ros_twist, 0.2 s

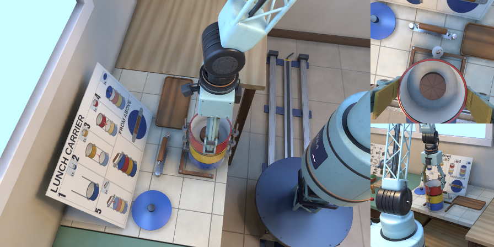R 528 90 1017, 0 0 -100, 4 -100 0, 123. Camera 542 559 1836, 7 -50 -86, -99 -15 1

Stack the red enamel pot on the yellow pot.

twist: {linear: {x: 0.001, y: 0.001, z: -0.043}, angular: {x: 0.00, y: 0.00, z: 0.00}}
gripper: {position: 0.112}
